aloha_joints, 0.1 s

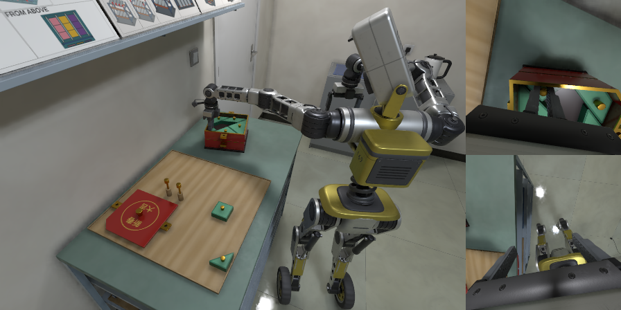R joints 109 5 -78 106 -67 97 -75, 274 52 1153, 0 0 -100, 0 -100 0, 110. L joints 83 27 91 47 96 85 3, 401 657 957, 1 4 -100, 98 -21 0, 14. Torso joints 460. Base. Camera -727 479 1664, 78 4 -62, 6 -100 2
[1.446, 0.478, 1.590, 0.815, 1.673, 1.483, 0.060, 0.13, 1.911, 0.083, -1.353, 1.850, -1.174, 1.701, -1.311, 1.00, 0.460, 0.000, 0.000, 0.000]

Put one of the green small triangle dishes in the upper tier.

[1.446, 0.478, 1.591, 0.815, 1.673, 1.483, 0.060, 0.27, 1.911, 0.083, -1.354, 1.850, -1.174, 1.701, -1.311, 1.00, 0.460, 0.000, 0.000, 0.000]
